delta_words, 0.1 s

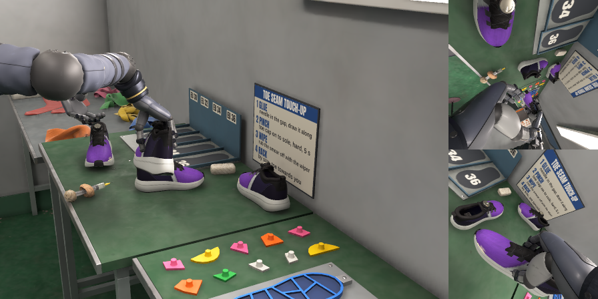R -181 448 1248, -7 96 -25, 87 18 47, 36, tips 17 20 124, 20 73 125, 3 69 125, -12 69 121, -27 87 110. L -389 400 1530, 77 -33 -54, -22 -94 27, 71, tips 15 -4 125, 21 -90 126, 4 -90 125, -12 -91 122, -28 -92 108. Base. Camera 1504, 0 34 94, 100 0 0

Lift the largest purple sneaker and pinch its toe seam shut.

R left 4 up 15 tipnear 1 ccw 15 tipleft 3 close 15t500529492i500481495m501490497r500498500l500503499 L right 7 down 2 near 37 cw 2 open 1t500501500m500500500r500500500l500500500 B500500500
